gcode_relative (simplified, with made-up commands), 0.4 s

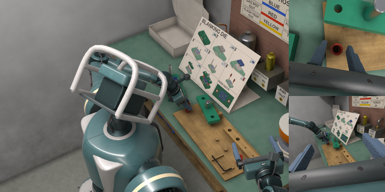R 414 -166 336, 32 95 -7, 94 -31 11, 110. L 449 350 57, 50 -11 -86, -22 -98 0, 44. Base. Camera -130 -765 1275, 23 70 -67, 92 -39 -9

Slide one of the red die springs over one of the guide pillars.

T2 G91 G1 X-0.1 Y0.1 Z-0.7 A0.0 B0.0 C0.0 S3.8
